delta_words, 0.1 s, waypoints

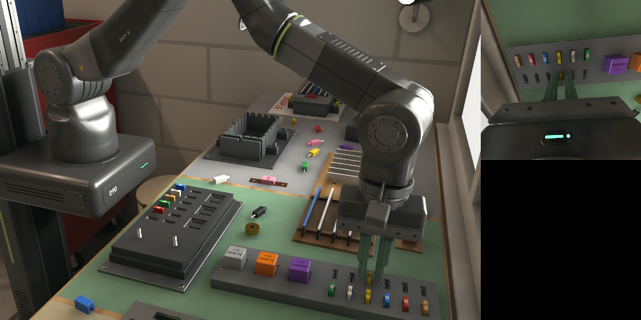R 191 426 525, 0 100 0, -96 0 29, 13. Base. Camera 466, 0 43 90, 100 0 0

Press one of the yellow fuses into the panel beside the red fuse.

R down 6 tipaway 0 B500500500
